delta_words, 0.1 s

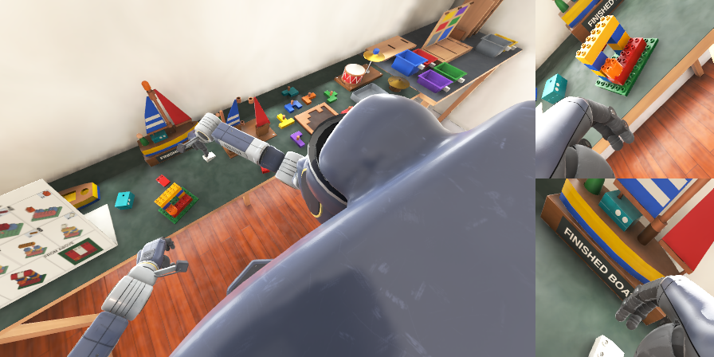R -278 648 510, -2 100 1, -72 -2 69, 42, tips 15 18 124, 24 76 125, 6 75 126, -10 40 66, -22 39 59. L -320 682 96, 0 100 0, 38 0 -93, 42, tips 15 -18 124, 24 -75 125, 6 -76 125, -10 -41 66, -21 -39 60. Base. Camera 726, 0 87 50, 100 0 0

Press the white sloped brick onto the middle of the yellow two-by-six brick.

R right 5 down 12 away 11 tipaway 0 open 1t500500500i500500500m500500500r500500500l500500500 L right 0 tipaway 0 open 1t500500500i500500500m500499500r500500500l499500500 B500500500
